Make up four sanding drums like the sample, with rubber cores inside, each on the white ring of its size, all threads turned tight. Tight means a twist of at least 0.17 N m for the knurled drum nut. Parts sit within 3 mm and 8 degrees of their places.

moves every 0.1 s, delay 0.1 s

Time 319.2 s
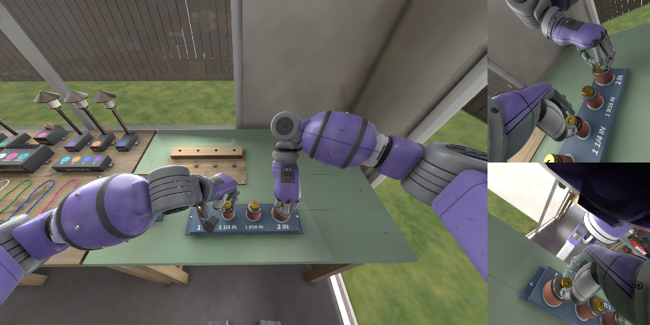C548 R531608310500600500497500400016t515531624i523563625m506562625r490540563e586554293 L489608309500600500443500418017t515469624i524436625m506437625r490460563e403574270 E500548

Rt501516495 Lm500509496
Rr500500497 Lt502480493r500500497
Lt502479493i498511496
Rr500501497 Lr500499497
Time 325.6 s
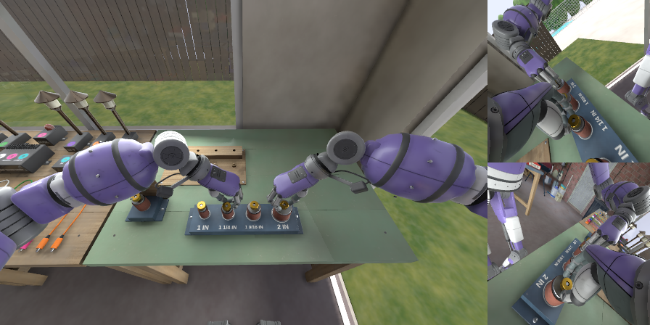C548 R531608309500600500404500474025t513526624i524566625m506566625r490543556e611552271 L489608310500600501400500504005t505461622i524436626m506447622r490457556e402564277 E500548

R500499500500481500500t501500501r500498506 L499501497499492500500t503503500i500497500m500497500
Rt502501501r500497507 L499501497500496500500t506510502i500494500m500489502r500501503
Rt501501500i500501500r500499505 L500501497t509513502m500486503r500501505
Rr500499504 Lt510512502i500498500m501485503r500501505
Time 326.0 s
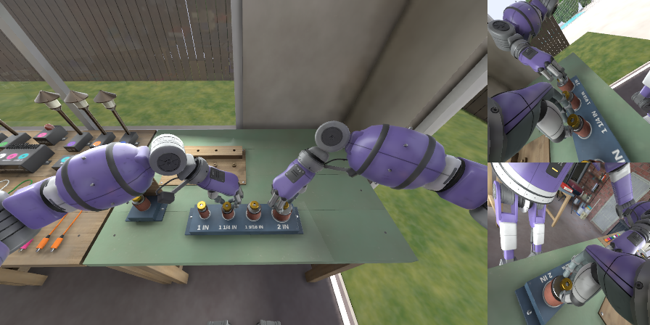C548 R531608309499600500414499450027t515526625i524567625m506568625r490540563e606554277 L489608310500600500400500493023t510471623i524430626m506436624r490458559e400564275 E500548

Lt507507501i500502500m500494502r500501505
Lt502500501m500500501r500501505
R499500500t500505500i500497501m500495500 Lt499493500i500506499m500506500r500501504
R499500500t500511500i500491501m500489500 Lt498487500i500507500m500511500r500501503
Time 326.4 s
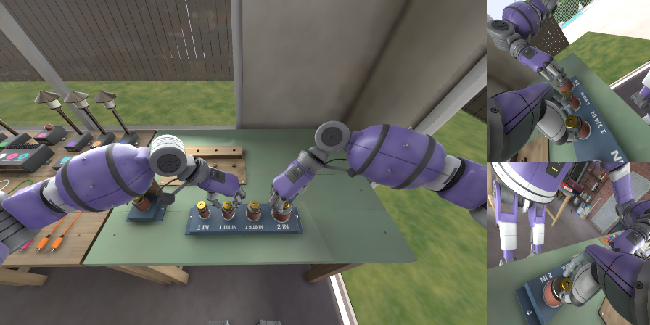C548 R531608309499600500413500450026t515527624i524567625m506567625r490540566e606554277 L489608309500600500400500493028t516475625i524433626m506432626r490459565e400564275 E500548

R499501501500500499500t500504500i500496500m500497500 L501500500t499489500i500506500m500511500
Rt501508497i499499498m500499498r500501499 Lt500501500i500501500m500506500
R500501500500503500500t502518493i499496497m500495496r500500497 L500501500499504500500t501491496i499504498m500503497r500500499
R500500500500510500500t503525490i498492496m500491495 L500501500499511500500t502480493i498508497m500507495r500500497
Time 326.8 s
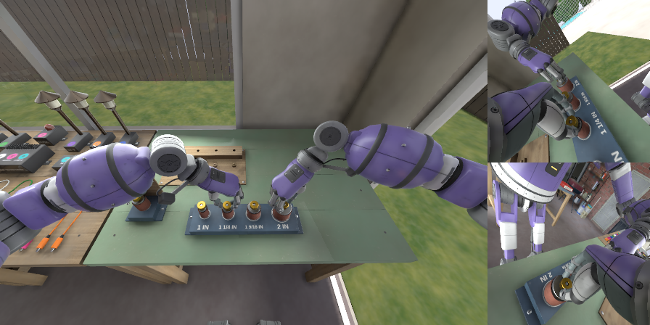C548 R531608310500600500413500450019t515529624i523564625m506563625r490540565e605554278 L489608309500600500400500494020t515472625i524437626m506438627r490460566e400564275 E500548

R499499500500516500500t502523492i499491497r500500497 L500500500500516500500t502479493i499508497
R498499499500519501500t502523492i499489497m500489496r500500497e511495489 L500499500500518500500i499509497r500500497
R498499500500519501500i499490497 L500500500500518500500t501482494r500500497
R499499500500519500500t505523492i498491498r500500497 L500500500500519500500
